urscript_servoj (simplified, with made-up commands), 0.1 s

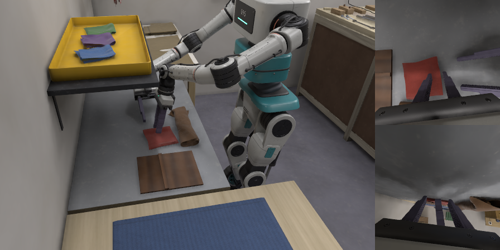R joints 49 10 -54 36 -68 66 -99, 548 33 23, -4 88 -47, -100 -5 0, 70. L joints 73 21 -99 82 61 -72 72, 538 110 18, 24 8 -97, 8 -99 -7, 35. Torso joints 402. Base. Camera 657 1172 756, -19 -80 -56, -97 22 1
right: servoj([0.8570, 0.1730, -0.9472, 0.6281, -1.1793, 1.1550, -1.7264])
right: rq_move(116)
left: servoj([1.2809, 0.3747, -1.7260, 1.4291, 1.0664, -1.2612, 1.2653])
left: rq_move(184)
set_torso([0.402])
set_base([0.000, 0.000, 0.0000])

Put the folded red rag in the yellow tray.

right: servoj([0.8573, 0.1676, -0.9483, 0.6234, -1.1803, 1.1520, -1.7276])
left: servoj([1.2765, 0.3740, -1.7273, 1.4251, 1.0620, -1.2556, 1.2645])
set_base([0.000, 0.000, -0.0003])
